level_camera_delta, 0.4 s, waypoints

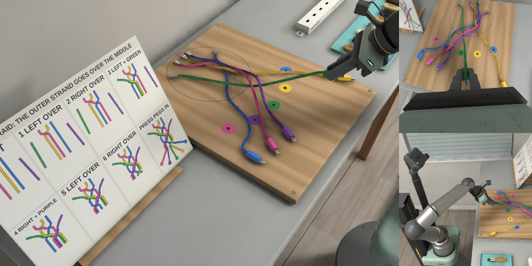R 307 621 740, -57 80 21, 35 0 94, 17. Camera 751, 0 75 66, 100 0 0

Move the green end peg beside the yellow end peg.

R521504578500473501483
